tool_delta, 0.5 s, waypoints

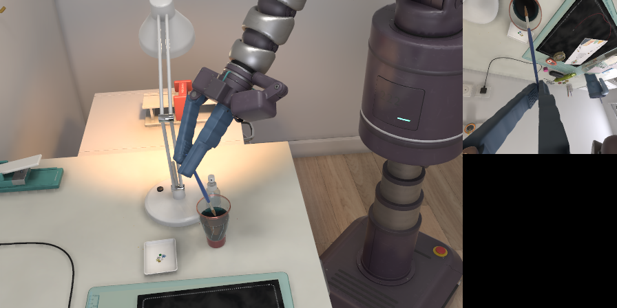R -111 602 762, -54 67 -52, 73 5 -69, 3. Camera 863, -2 60 80, 100 4 0

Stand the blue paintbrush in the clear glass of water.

R536502532500500500497
